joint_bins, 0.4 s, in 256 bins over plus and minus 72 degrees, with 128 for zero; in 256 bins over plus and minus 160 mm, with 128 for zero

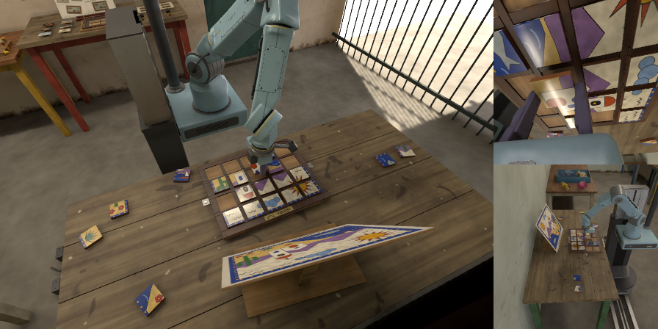R joints 54 44 -42 119 39 42 38, 97 -438 58, -1 0 -100, 1 -100 0, 51. Torso joints 529. Base. Camera -113 -899 656, 22 63 -75, 93 -37 -4

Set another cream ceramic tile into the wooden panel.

130 129 128 127 128 129 126 165 128 128 128 128
